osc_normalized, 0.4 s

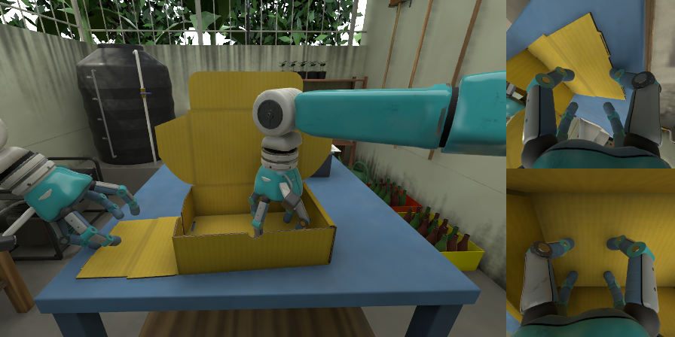R 521 -42 15, 1 0 -100, 64 77 1, 65, tips 0 -39 123, 39 0 123, 0 39 123, -39 0 123. L 494 241 37, 25 -54 -80, -34 73 -59, 68, tips 0 43 123, 39 0 123, 0 -38 123, -39 0 123. Base. Head 0 22. Camera 167 1 277, 93 0 -37, 0 -100 0

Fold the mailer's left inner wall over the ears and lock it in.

[0.000, 0.000, 0.000, 0.000, 0.000, 0.000, 0.00, 0.000, 0.000, 0.000, 0.000, 0.000, 0.000, 0.000, 0.000, 0.000, 0.000, 0.000, 0.000, -0.003, -0.001, 0.040, 0.000, 0.000, 0.000, 0.12, 0.000, -0.010, 0.000, 0.000, 0.000, 0.000, 0.000, 0.000, 0.000, 0.000, 0.000, 0.000, 0.000, 0.000, 0.000, 0.000, 0.000]
